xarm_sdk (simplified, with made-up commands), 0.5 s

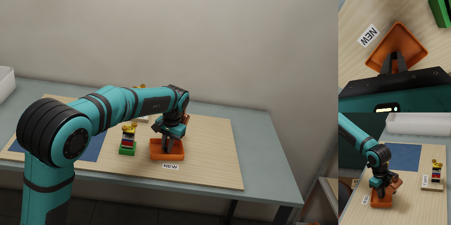R 669 -178 856, 0 0 -100, 24 97 0, 15. Camera -322 -348 1652, 83 15 -53, 26 -96 13
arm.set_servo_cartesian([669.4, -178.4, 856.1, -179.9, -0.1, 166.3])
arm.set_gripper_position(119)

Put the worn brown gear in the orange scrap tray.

arm.set_servo_cartesian([669.2, -177.9, 854.0, -179.9, -0.1, 166.3])
arm.set_gripper_position(312)
